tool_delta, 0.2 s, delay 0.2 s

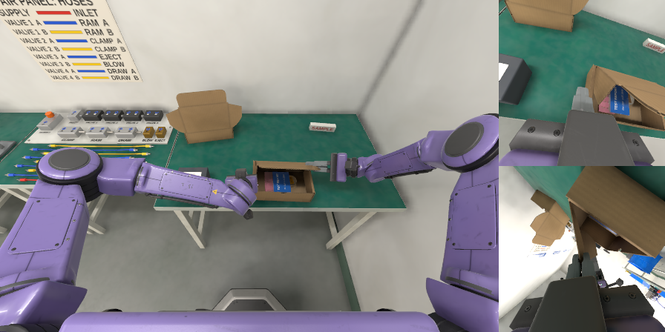R 220 559 438, -91 31 29, 1 70 -71, 7. L -18 565 396, 5 64 76, 100 -9 0, 0. Base. Head 0 52. Camera 699, 0 79 62, 100 0 0

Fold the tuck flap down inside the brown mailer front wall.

R500500500501499500493 L562529454486433492501 B500500500 E500499
